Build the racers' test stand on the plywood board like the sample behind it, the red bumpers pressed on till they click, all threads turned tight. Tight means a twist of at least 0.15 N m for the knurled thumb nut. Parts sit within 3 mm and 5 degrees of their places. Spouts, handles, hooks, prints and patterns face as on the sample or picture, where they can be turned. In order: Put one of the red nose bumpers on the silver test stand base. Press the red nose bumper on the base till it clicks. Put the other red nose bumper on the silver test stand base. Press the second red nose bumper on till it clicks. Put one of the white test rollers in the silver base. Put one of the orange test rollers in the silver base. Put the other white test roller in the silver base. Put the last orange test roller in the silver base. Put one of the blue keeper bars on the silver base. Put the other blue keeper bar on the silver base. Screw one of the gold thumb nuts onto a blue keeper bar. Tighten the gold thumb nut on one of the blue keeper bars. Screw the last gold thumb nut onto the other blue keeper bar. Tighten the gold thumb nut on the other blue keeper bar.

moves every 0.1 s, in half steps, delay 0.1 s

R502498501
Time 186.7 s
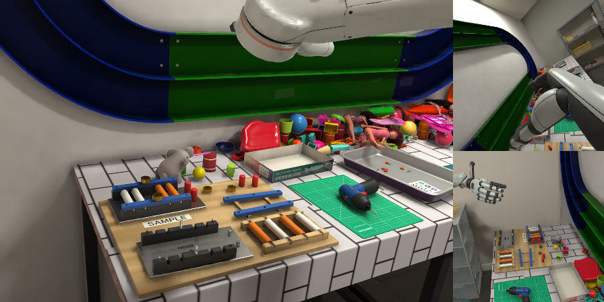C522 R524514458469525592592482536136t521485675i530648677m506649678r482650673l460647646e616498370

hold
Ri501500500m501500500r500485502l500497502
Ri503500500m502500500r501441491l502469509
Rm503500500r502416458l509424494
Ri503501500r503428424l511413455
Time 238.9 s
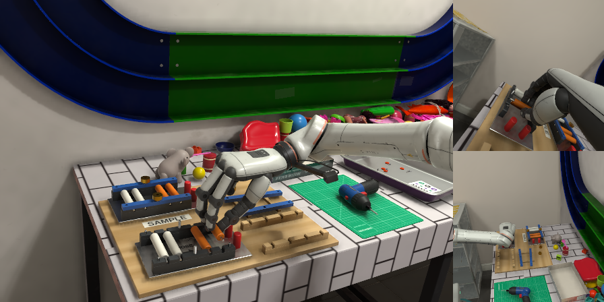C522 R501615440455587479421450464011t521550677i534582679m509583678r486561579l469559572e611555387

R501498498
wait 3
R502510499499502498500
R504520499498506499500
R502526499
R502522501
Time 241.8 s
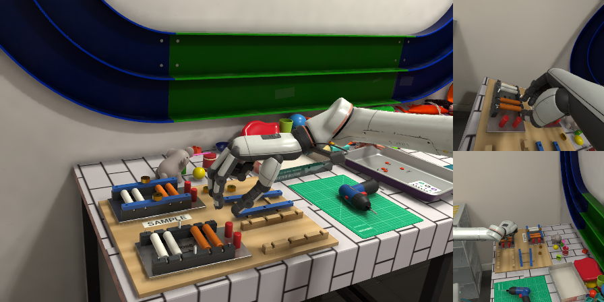C522 R508608450461592492408462504020t521546677i534587678m509587678r486558591l469556580e621552372

R527498534498534488500r500499502l501500502
R527498534498534488500l500500502
R527498534498536488500l500500502
R524498532498536488500l500499502
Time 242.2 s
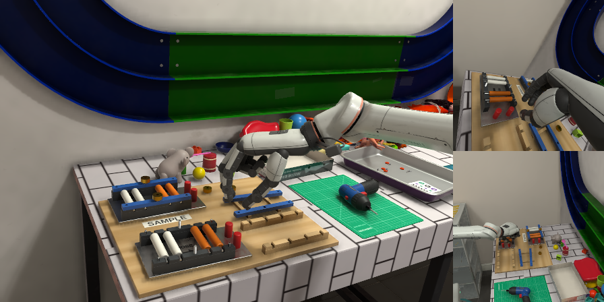C522 R514608457468595498409470529020t521546677i534587678m509587678r486557593l469556583e624552368

R525498534500534487500
R525498534500534487500
R525498534498534488500
R525498534498534488500
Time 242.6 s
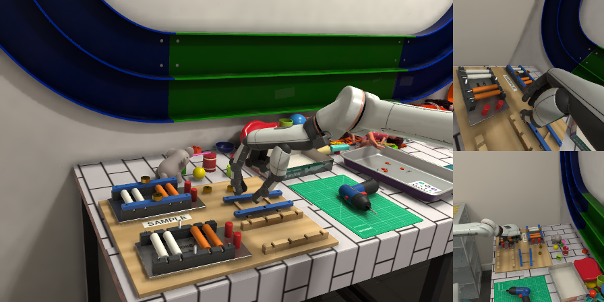C522 R520608465477597503418479553020t521546677i534587678m509587678r486557593l469555585e625552366

R525500534498534486500
R525500534498536486500
R523504535498536486500
R523508535498534486500
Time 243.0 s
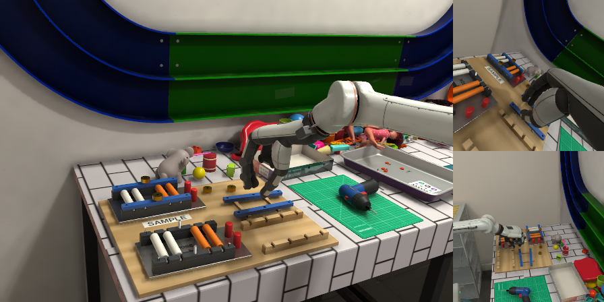C522 R526608473487599505433487573020t521546677i534587678m509587678r486557593l469555585e624552368

R520520532498534486500
R516530525498532488500
R511542516500522492500
R506546507500510494500
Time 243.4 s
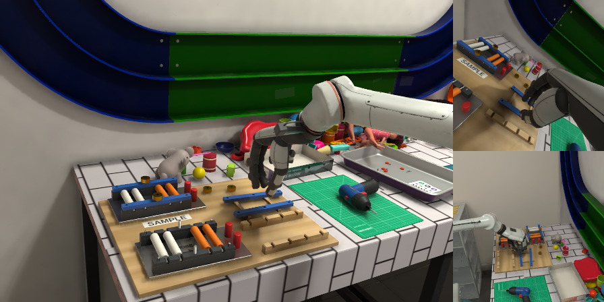C522 R530613479496600505452494588020t521546677i534587678m509587678r486557593l469555585e621552372

R502532501
hold
R501500498
hold
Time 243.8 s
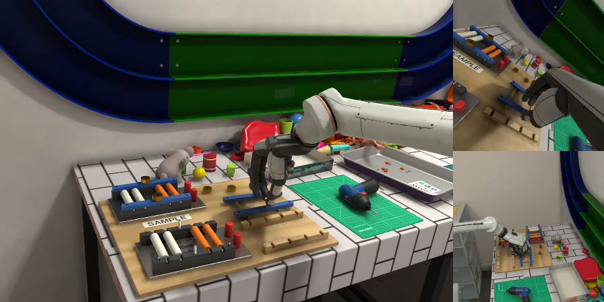C522 R530618480498600505454495589020t521546677i534587678m509587678r486557593l469555585e620552372

R502502499
R502514501
R502530501498502501500
R502532499
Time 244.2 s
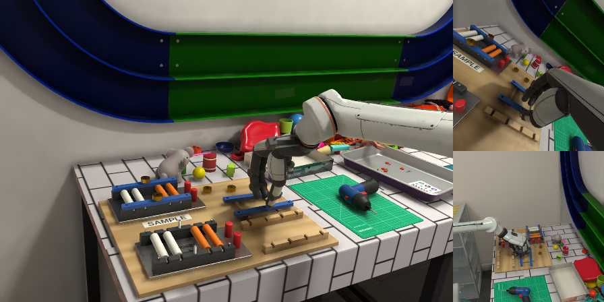C522 R530621480498600505454495589020t521546677i534587678m509587678r486557593l469555585e620552373

R502522499t500505499i500497500m500497500
R502510499t500507499i500494500m500495500
R502504499m500495500
Rt500499500i500494500m500499500
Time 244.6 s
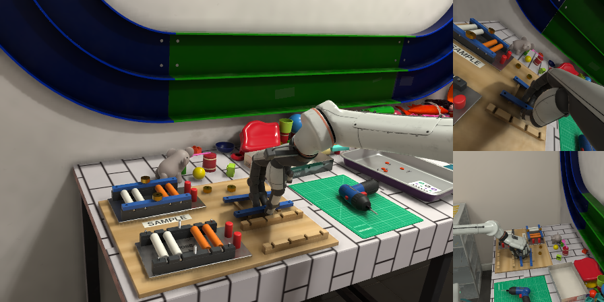C522 R531625480498600504455495589013t521550677i534584678m509584678r486557593l469555585e620552373

Rt501503499i499498499m500499499
Rt501508497i499497498m500497498r500501497l501501497
Rt502514496i499496498m499495498r500500496l501501496
R500494500r500500496
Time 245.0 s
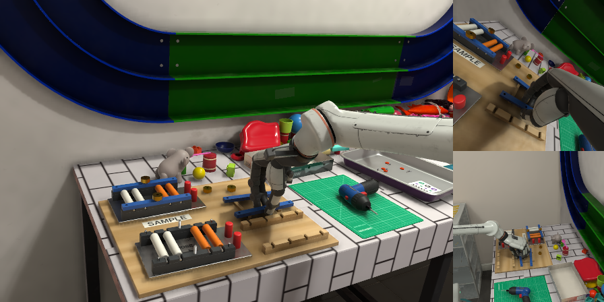C522 R531625480498600504455495589012t521550676i534583678m509583677r486557592l470556583e620553373

R500470500t501512497r499500496l501501496
R497446497t501511497i499494498r499500496
R475430480r500500496l501501497
R452434464500502500500r500501496l500501497
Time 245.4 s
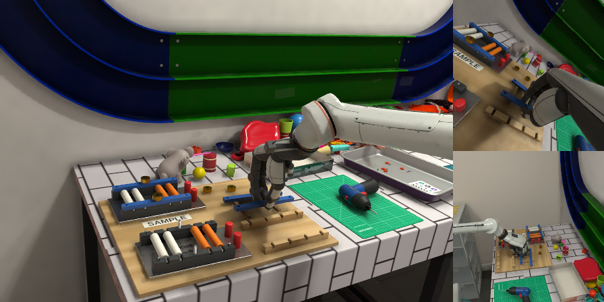C522 R530618479498600504455495589011t521551676i534583678m508583678r486557587l470557578e620552373

R430456448500504500500
R417484439500504500500m500494497r500501496l500501497
R412500437500504500500
R410500437r500501497l500501497
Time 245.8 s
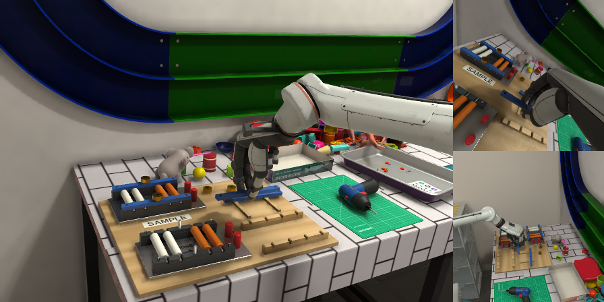C522 R514610468498600505458495590011t521551676i534583678m509583678r486558583l469558575e615553375

R412498437498502501500
R414498436498504501500m500495498r499502498
R414500436
R417502439500502500500
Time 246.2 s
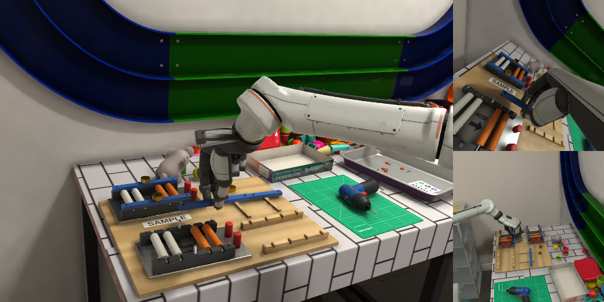C522 R495610454499600505460495592011t521551676i534583678m509583677r486559580l469559573e605555378

R434510453
R452516466499500502500
R478512484
R496502495499500502500
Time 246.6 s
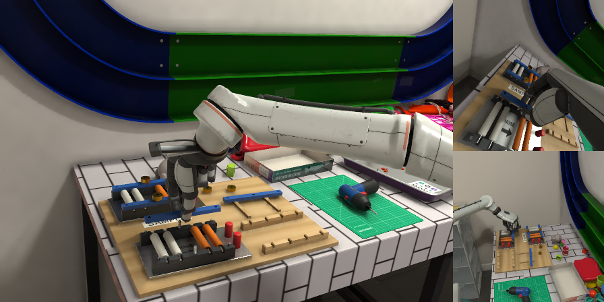C522 R481613444499600505461495592011t521551676i534583678m509583678r486560580l469559573e597557378

R504498501
hold
hold
hold
hold
